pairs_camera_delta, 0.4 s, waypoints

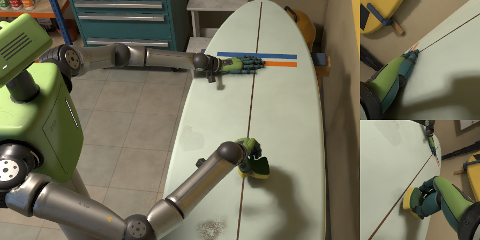R 222 139 1363, 49 60 63, 4 -74 67, 34, tips 16 16 126, 21 66 126, 4 65 126, -13 64 122, -28 58 109. L 275 -175 1814, 54 52 67, -83 46 31, 29, tips 51 -105 75, 27 -144 96, 4 -154 102, -17 -145 97, -39 -123 85. Camera 2075, -10 -67 -73

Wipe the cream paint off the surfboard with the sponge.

R: position x=+69 y=+54 z=-57 rotation rx=+0.4 ry=+4.6 rz=+5.4 grip=-15 thumb thumb_x=+0 thumb_y=+11 thumb_z=-1 index index_x=+0 index_y=-6 index_z=-1 middle middle_x=+0 middle_y=-4 middle_z=-2 ring ring_x=+0 ring_y=-2 ring_z=-1 | L: position x=-2 y=+9 z=+8 rotation rx=-0.2 ry=-1.6 rz=+1.4 grip=-3 thumb thumb_x=+2 thumb_y=+2 thumb_z=+1 index index_x=+0 index_y=+2 index_z=+1 middle middle_x=+1 middle_y=+6 middle_z=+6 ring ring_x=+0 ring_y=+4 ring_z=+5 little little_x=+0 little_y=+0 little_z=+0
